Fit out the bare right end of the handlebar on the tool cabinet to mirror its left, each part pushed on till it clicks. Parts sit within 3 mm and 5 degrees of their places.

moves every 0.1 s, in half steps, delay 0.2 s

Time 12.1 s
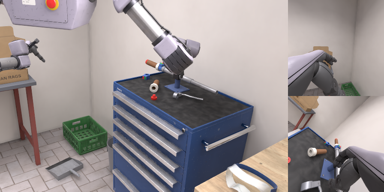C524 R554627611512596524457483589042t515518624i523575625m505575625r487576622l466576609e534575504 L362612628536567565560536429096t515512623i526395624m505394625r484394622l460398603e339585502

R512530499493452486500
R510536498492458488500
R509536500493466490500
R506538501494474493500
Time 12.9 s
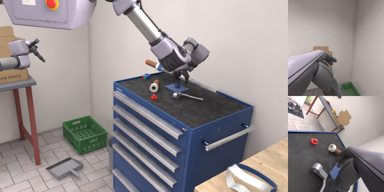C524 R557641611514596523417499556042t515518624i523575625m505575625r487576622l466576609e531579523 L362612628536567565560536429096t515512623i526395624m505394625r484394622l460398603e339585502

R501502498
hold
hold
hold
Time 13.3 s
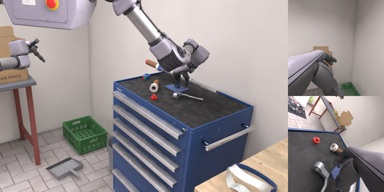C524 R557642611514596522417499555042t515518624i523575625m505575625r487576622l466576609e530580523 L362612628536567565560536429096t515512623i526395624m505394625r484394622l460398603e339585502

R498526505500502500500t500502500i500498500m500499500r500498500l500499500
R494550508t500505500i500495500m500495500r500495500l501496500
R492562512501502498500r500495500
R496556509t500504500i500495500m500495500r500495500l501496500
R499546506t500504500m500499500l501496500
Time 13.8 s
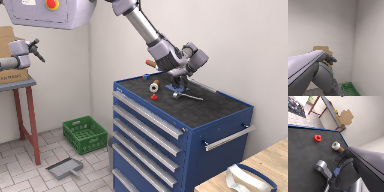C524 R556650613514596522417499556034t515522624i523571625m505572625r487572622l466573609e527582528 L362612628536567565560536429096t515512623i526395624m505394625r484394622l460398603e339585502

R500536504t502519496i499490498m500496499r500498500
R501518503t500501500i500499500m500498500
R500506500t501510497i500495498m500496499
Rt499491502i500504501m500500501
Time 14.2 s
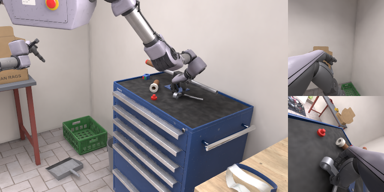C524 R556657614515596523417499556018t516533623i522564625m505568625r487569622l467570609e524583533 L362612628536567565560536429096t515512623i526395624m505394625r484394622l460398603e339585502

Rt500494502
Rt499492502i500504501
Rt500497500m500501500
Rt500500499
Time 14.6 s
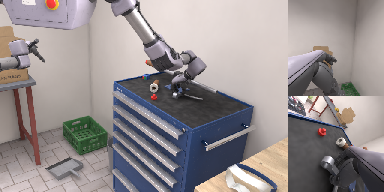C524 R556657614515596522417500556027t515525625i522568625m505568625r487569622l467570609e524583532 L362612628536567565560536429096t515512623i526395624m505394625r484394622l460398603e339585502

R503500499
hold
hold
hold
Ri500498500m500498500r500498500l500498500
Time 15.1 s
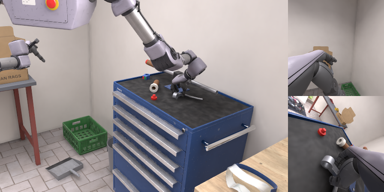C524 R557657614515596522417500556028t515525624i522569625m505568625r487569622l467570609e524583533 L362612628536567565560536429096t515512623i526395624m505394625r484394622l460398603e339585502

Rt500503501i500495500m500495500r500495500l501495500
Rr500495500l501495500
Rt500504500i500495500m500495500r500495500l501495500
Rt500505500i500495500m500495500r500495500l501495500
Rt500505500i500495500m500495500r500495500l501495500
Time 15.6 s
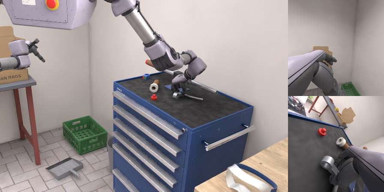C524 R557657614515596522417500556021t515528625i522564625m505564625r488564622l468564609e524583533 L362612628536567565560536429096t515512623i526395624m505394625r484394622l460398603e339585502

Rt500502500i499494500m500494500r500495500l501495500
Rt501509497i500495498m500497498r500495500l501496500
Rt503528489i499487494m500493496
Rt506543477i498479490m500490494
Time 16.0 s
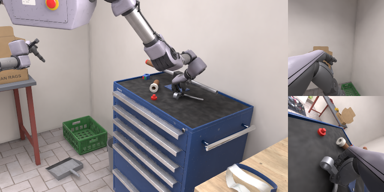C524 R557657614515596523417500556016t515529625i522560626m505560626r488558622l470558610e524583533 L362612628536567565560536429096t515512623i526395624m505394625r484394622l460398603e339585502

Rt506545475i498476489m500487494
Ri498474488m500485493r500498500l500499500
Rt507541477
Rm500483492r500498499
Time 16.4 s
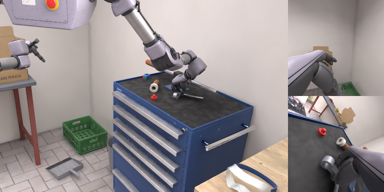C524 R557657614515596522417500556012t513534623i522561625m505563626r488556622l470557609e524583533 L362612628536567565560536429096t515512623i526395624m505394625r484394622l460398603e339585502

hold
R501496498499502502500
R504470486496502505500
R509444471493504510500
R524434443485512519500
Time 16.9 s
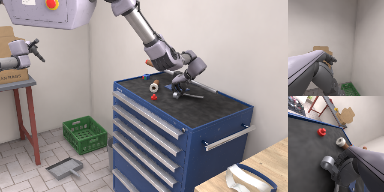C524 R557655613514597521418499557012t513534623i522561625m505563626r489554621l470556609e525583531 L362612628536567565560536429096t515512623i526395624m505394625r484394622l460398603e339585502

R537438423479518528500t509541476i498473487r500501501
R557438418478522525500
R571434427481522518500
R585432440489514506500
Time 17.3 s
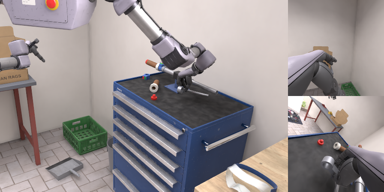C524 R563642598500600508425495566012t514534623i522561625m505563626r489555622l470556609e536574519 L362612628536567564560536429096t515512623i526395624m505394625r484394622l460398603e339585502

R593434455501506494500
R602444474513500482500
R607458487521498472500
R612470496527500466500
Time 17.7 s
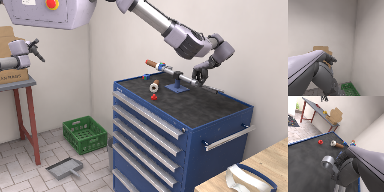C524 R582629588503600507430497571012t514534623i522561625m505563626r489555622l470556609e547561514 L362612628536567564560536429096t515512623i526395624m505394625r484394622l460398603e339585502

R613484494528502462500t509540477m500482491r500500499
R596508487524508467500
R575534481515514476500
R545552479508518488500
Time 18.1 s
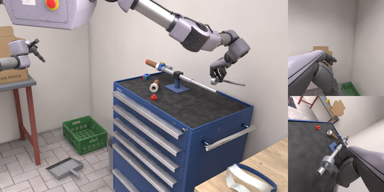C524 R605625587527593525431501572012t515534623i522561625m505562626r489555621l470556609e550556514 L362612628536567565560536429096t515512623i526395624m505394625r484394622l460398603e339585502

R518560484503518497500
R501554489500516500500
R494542495499512502500
R494522499
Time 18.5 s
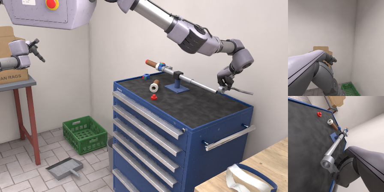C524 R612636584534591525440501580012t516534623i522561626m505562625r489555621l470556609e547560518 L362612628536567565560536429096t515512623i526395624m505394625r484394622l460398603e339585502

R495508502
R497500503
hold
R501500503500502500500
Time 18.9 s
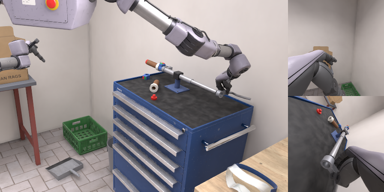C524 R610639584534591524442501582012t516534623i522561626m505562625r489555621l470556609e546561518 L362612628536567565560536429096t515512623i526395624m505394625r484394622l460398603e339585502

hold
R500500500
hold
hold
